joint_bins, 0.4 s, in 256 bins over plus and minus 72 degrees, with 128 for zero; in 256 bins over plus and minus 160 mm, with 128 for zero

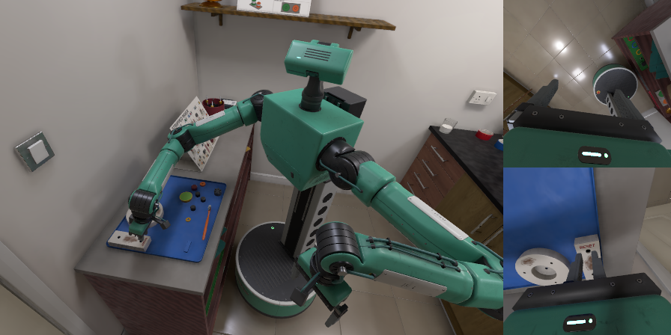R joints 67 19 -77 76 -126 91 95, 698 -105 79, 18 -16 -97, 65 76 -1, 18. L joints 5 88 11 127 98 -104 38, 390 449 313, 0 0 -100, 0 -100 0, 110. Torso joints 659. Base. Camera 675 564 900, -44 -64 -63, -85 52 7

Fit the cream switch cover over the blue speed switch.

128 128 128 127 128 127 128 41 128 128 128 128 128 128 128 255 128 128 128 128
